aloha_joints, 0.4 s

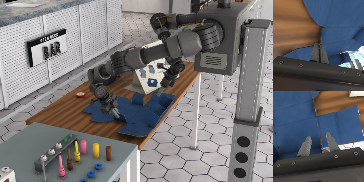R joints 83 -2 -133 124 -78 -51 44, 397 -120 108, 47 0 -88, 0 -100 0, 45. L joints 71 15 -108 47 -59 33 -60, 548 142 53, -28 -45 -85, -3 -88 47, 3. Torso joints 847. Base. Camera -248 1702 924, 37 -85 -39, -92 -40 -1
[1.234, 0.255, -1.885, 0.815, -1.026, 0.581, -1.045, 0.02, 1.450, -0.038, -2.330, 2.166, -1.353, -0.895, 0.774, 0.41, 0.847, 0.000, 0.000, 0.000]

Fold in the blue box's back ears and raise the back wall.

[1.114, 0.559, -1.627, 1.410, -0.838, 0.018, -1.031, 0.00, 1.445, -0.033, -2.330, 2.160, -1.345, -0.896, 0.759, 0.41, 0.849, 0.000, 0.000, 0.000]
